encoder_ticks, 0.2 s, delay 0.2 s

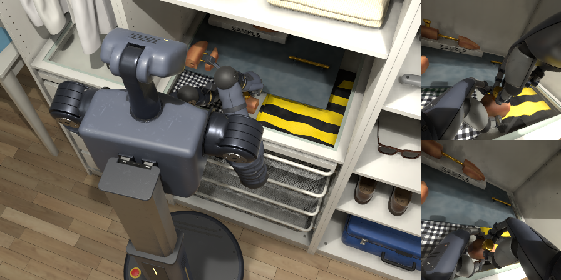R joints 9 7 -27 130 -24 -115 49, 428 -169 1031, 0 1 -100, 81 -59 -1, 20, tips 14 29 124, 24 65 125, 6 64 125, -10 43 56, -22 42 51. L joints 11 6 -49 100 18 -39 62, 428 -169 978, -9 -83 -56, -99 12 -1, 46, tips 16 -17 124, 25 -77 125, 7 -78 126, -10 -43 56, -22 -42 51. Torso joints 845. Base. Camera -547 -356 2424, 48 16 -86, 26 -97 -4
2154,2128,1746,3525,1778,742,2607,20,14,29,124,24,65,125,6,64,125,-10,43,56,-22,42,51,2177,2122,1491,3190,2253,1604,2757,46,16,-17,124,25,-77,125,7,-78,126,-10,-43,56,-22,-42,51,845,0,0,2048

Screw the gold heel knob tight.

2125,2054,1785,3519,1696,770,2542,22,14,27,124,24,66,125,6,65,125,-10,42,56,-21,41,52,2175,2120,1489,3184,2251,1604,2757,31,18,-54,112,22,-57,120,6,-58,120,-10,-43,56,-21,-41,51,845,0,0,2048
